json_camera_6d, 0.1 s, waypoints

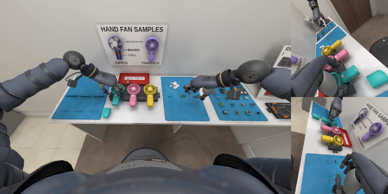R 238 -6 490, 0 58 82, -81 -48 34, 15, tips 18 26 106, 17 68 108, 6 43 74, -10 40 66, -21 39 60. L -183 -21 542, -1 57 82, -100 -2 1, 43, tips 15 -19 124, 24 -76 125, 6 -77 125, -10 -40 65, -21 -39 59. Base. Head -2 55. Camera 522, 0 -57 -82
{"right": {"position": [0.238, -0.006, 0.490], "rotation": [-0.586, 0.662, -0.468, -0.810, -0.480, 0.336], "gripper": 0.015, "thumb": [0.018, 0.026, 0.106], "index": [0.017, 0.068, 0.108], "middle": [0.006, 0.043, 0.074], "ring": [-0.010, 0.040, 0.066], "little": [-0.021, 0.039, 0.060]}, "left": {"position": [-0.183, -0.021, 0.542], "rotation": [-0.017, 0.819, -0.573, -1.000, -0.017, 0.005], "gripper": 0.043, "thumb": [0.015, -0.019, 0.124], "index": [0.024, -0.076, 0.125], "middle": [0.006, -0.077, 0.125], "ring": [-0.010, -0.040, 0.065], "little": [-0.021, -0.039, 0.059]}, "base": [0.000, 0.000, 0.000], "head": [-0.035, 0.959]}

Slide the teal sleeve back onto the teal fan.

{"right": {"position": [0.236, -0.005, 0.489], "rotation": [-0.585, 0.661, -0.469, -0.811, -0.482, 0.333], "gripper": 0.015, "thumb": [0.018, 0.027, 0.105], "index": [0.017, 0.068, 0.107], "middle": [0.006, 0.043, 0.074], "ring": [-0.010, 0.040, 0.065], "little": [-0.022, 0.039, 0.059]}, "left": {"position": [-0.218, 0.052, 0.503], "rotation": [-0.017, 0.820, -0.572, -1.000, -0.008, 0.017], "gripper": 0.048, "thumb": [0.015, -0.015, 0.124], "index": [0.024, -0.078, 0.126], "middle": [0.006, -0.078, 0.125], "ring": [-0.010, -0.040, 0.065], "little": [-0.021, -0.039, 0.059]}, "base": [0.000, 0.000, 0.000], "head": [-0.033, 0.958]}
